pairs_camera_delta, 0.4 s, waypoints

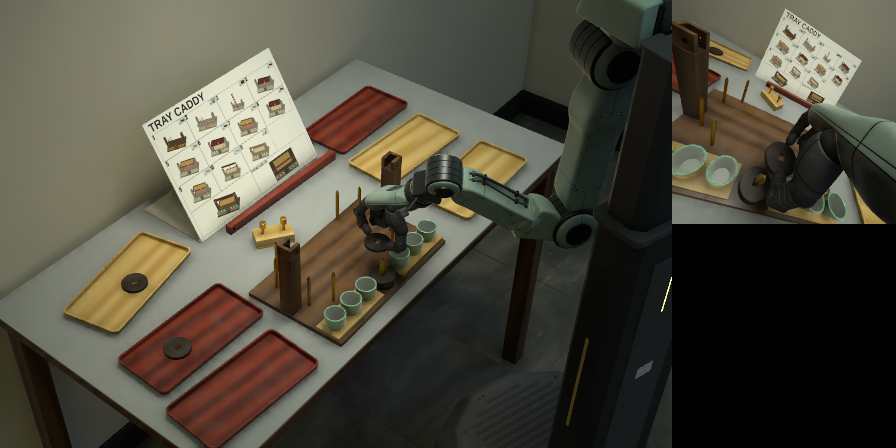R 92 37 2133, -9 80 59, -68 -49 55, 31, tips 21 23 132, 22 90 133, 8 54 76, -13 51 68. Base. Camera 1524, 0 -76 -65

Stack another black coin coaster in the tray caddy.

position x=+11 y=+29 z=-12 rotation rx=-0.6 ry=+0.1 rz=-0.5 grip=-15 thumb thumb_x=+0 thumb_y=+5 thumb_z=-1 index index_x=+1 index_y=-4 index_z=-1 middle middle_x=+0 middle_y=+0 middle_z=+0 ring ring_x=+0 ring_y=+0 ring_z=+0 | base forward=+0 left=+0 turn_left=+0.0
